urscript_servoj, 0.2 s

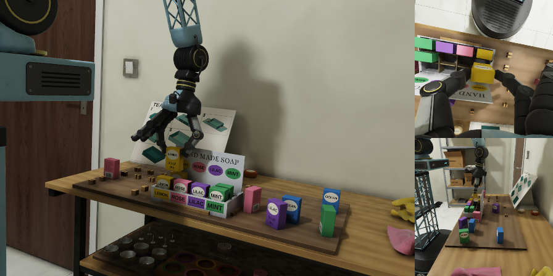R joints 0 39 -8 124 6 29 -118, 522 -68 949, -21 -1 -98, -25 97 4, 44, tips 0 -38 175, 30 122 159, 0 30 179, -30 125 157. Torso joints 642. Base. Camera -335 -731 1155, 83 53 -15, 55 -83 8
servoj([0.0031, 0.6751, -0.1427, 2.1676, 0.1096, 0.5126, -2.0534])
rq_move(181)
set_thumb([0.000, -0.038, 0.175])
set_index([0.030, 0.122, 0.159])
set_middle([0.000, 0.030, 0.179])
set_ring([-0.030, 0.125, 0.157])
set_torso([0.642])
set_base([0.000, 0.000, 0.0000])

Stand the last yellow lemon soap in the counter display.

servoj([-0.0023, 0.6765, -0.1471, 2.1679, 0.1132, 0.5114, -2.0520])
rq_move(206)
set_thumb([0.000, -0.033, 0.175])
set_index([0.030, 0.125, 0.156])
set_middle([0.000, 0.022, 0.177])
